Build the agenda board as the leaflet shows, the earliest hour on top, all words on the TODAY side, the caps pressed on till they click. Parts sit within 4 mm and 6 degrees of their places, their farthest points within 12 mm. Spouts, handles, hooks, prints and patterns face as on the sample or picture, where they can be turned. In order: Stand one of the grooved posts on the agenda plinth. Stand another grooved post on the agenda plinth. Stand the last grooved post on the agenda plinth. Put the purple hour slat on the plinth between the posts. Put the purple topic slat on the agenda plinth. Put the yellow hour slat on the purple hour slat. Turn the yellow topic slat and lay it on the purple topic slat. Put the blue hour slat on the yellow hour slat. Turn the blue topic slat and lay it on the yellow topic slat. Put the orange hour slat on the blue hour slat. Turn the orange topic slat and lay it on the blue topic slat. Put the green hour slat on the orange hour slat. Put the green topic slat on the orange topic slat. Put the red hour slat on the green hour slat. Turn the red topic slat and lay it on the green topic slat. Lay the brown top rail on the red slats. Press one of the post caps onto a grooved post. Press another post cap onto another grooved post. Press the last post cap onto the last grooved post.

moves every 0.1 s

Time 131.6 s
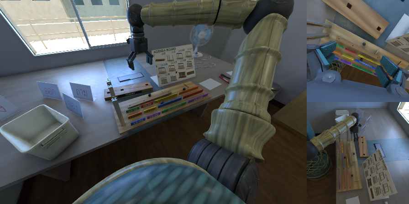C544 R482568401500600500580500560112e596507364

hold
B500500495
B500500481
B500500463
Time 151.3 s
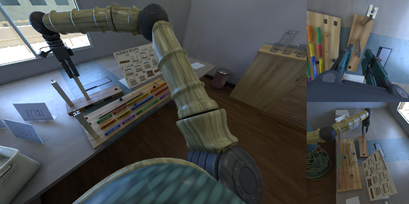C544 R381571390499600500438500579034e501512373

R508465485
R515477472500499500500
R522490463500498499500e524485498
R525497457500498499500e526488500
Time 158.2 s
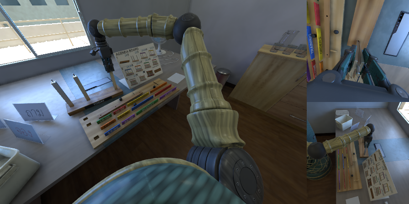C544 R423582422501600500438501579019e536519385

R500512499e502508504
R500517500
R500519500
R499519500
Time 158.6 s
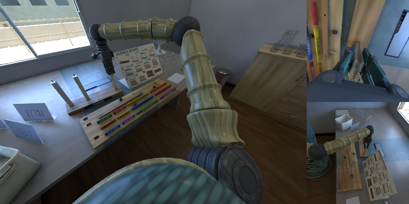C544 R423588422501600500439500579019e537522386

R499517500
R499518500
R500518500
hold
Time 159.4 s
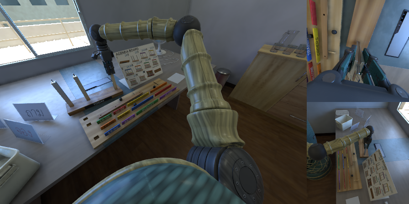C544 R423587422500600500439500579019e537521386

R500500499499500500515
hold
hold
hold
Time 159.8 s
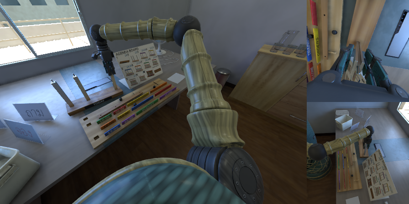C544 R423588422500600499439501579034e537522386

R499499499
R499493500e499500500
R500485500e499496498
R500472499e499490495
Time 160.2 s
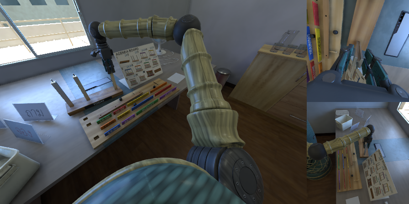C544 R423583422500600499439501579034e537521385

R500460499e498486493
R500455499e497484492
R501459497501500499500e497485492
R505472490
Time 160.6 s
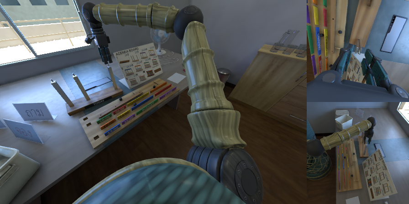C544 R423565421501600500438500579034e536514382

R510488479500499500494
R517504469
R521516463500499500500e531501501
R521522459500498500500e532505502
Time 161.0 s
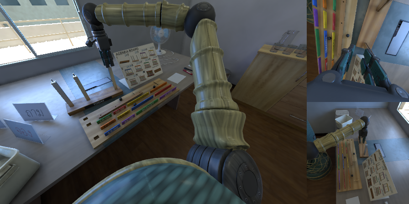C544 R431568407500600501437500578028e546512381

R521523458499498500500e530505501
R522523458e528505500
R522524458499499500500e526505499
R521525459499498500500e524506499
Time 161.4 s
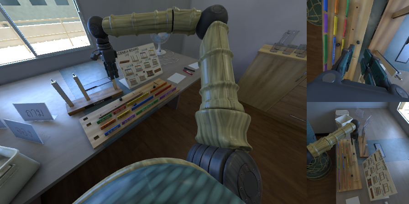C544 R440578389500600501435499576028e559514381

R521526459e521506500
R521528460499499500500e519508501
R520530461499498500500e517508501
R519531462e513508501
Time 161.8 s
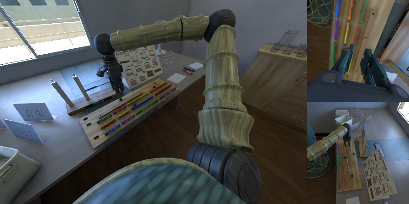C544 R449591372500600500434500575028e567517381

R518530462499499499500e511507501
R518530462499498499500e510508502
R518531462499498500500e508509502
R518533465e505509503
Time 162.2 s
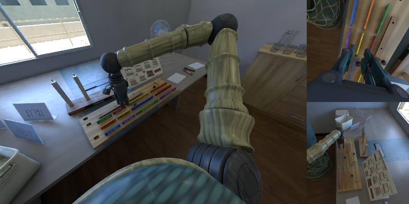C544 R458604355500600500432500573028e572520382

R516534468500499500500e501509504
R511535476e497510506
R507535485499499500500e494511506
R503528493e494510506
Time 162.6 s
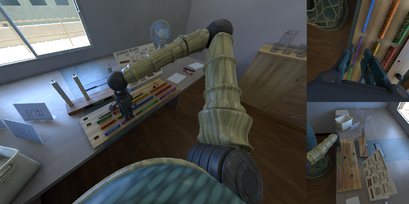C544 R462620346500600500431500572028e571524384

R501519498e495508504
R500509500e498505502
hold
hold
hold
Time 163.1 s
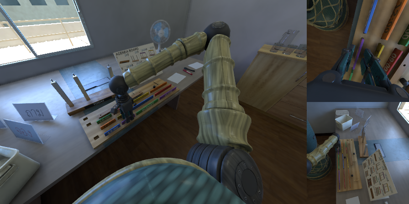C544 R462623346500600500431500572028e569526385

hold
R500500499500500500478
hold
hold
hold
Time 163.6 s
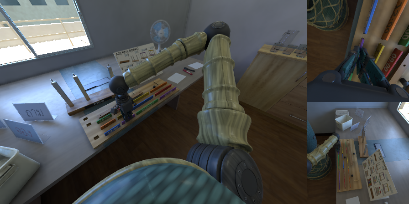C544 R462623346500600500431500572005e569526385

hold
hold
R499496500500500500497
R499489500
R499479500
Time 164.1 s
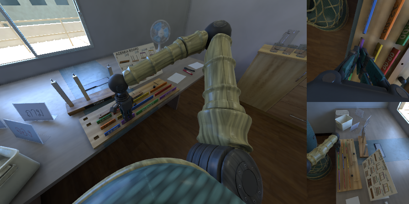C544 R462620346500600499431500572006e570525384

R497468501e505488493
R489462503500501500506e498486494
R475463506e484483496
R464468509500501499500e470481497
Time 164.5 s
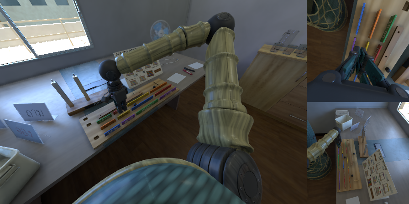C544 R455604348500600500432500573002e569519382

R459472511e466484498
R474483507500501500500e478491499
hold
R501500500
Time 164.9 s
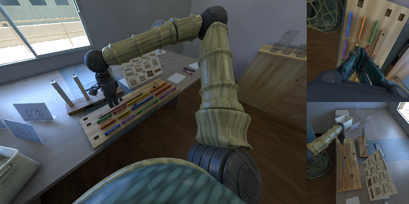C544 R446598351501600499433501574002e559514381

R500501500
hold
R500499499500500500528
hold
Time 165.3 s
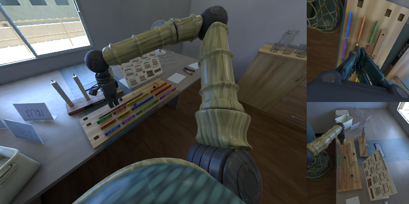C544 R446598351500600499433501574005e559514381

R500500500
hold
hold
hold
R501501499
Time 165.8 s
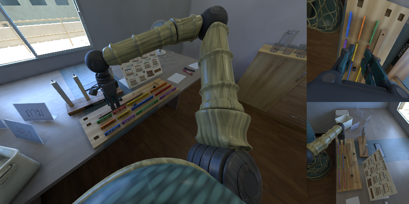C544 R446598351500600499433501574030e559514381

R505504498
R511509497500500500497
R519515495500499500500
R525522492
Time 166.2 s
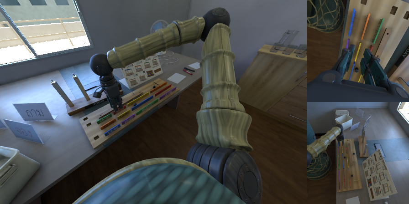C544 R451603350500600499432501573027e563516382

R528528491500499500500e521517504
R526532492500499500500e518519505
R518534495e509516505
R510531497e501513505
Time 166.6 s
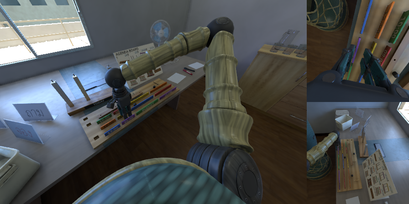C544 R461616346500600500431500573027e570523383

R504522498e496510504
R501514499e496506503
R500506500e497503501
R499501500e499501501
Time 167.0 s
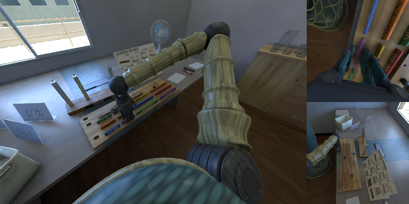C544 R463623346500600499431500573027e569526385

hold
hold
R500500500500500500473
hold
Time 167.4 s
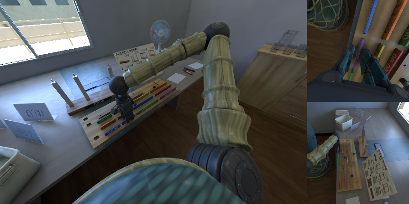C544 R462623346500600499431500573026e569527385

hold
hold
hold
hold
R500498499
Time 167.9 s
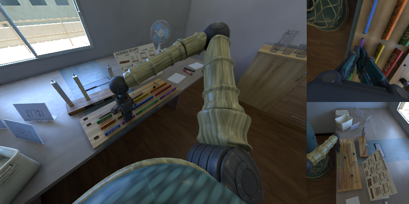C544 R463623346500600499431500573005e569527385

R500491499
R499482500
R497471500e505489494
R492464502e502486493
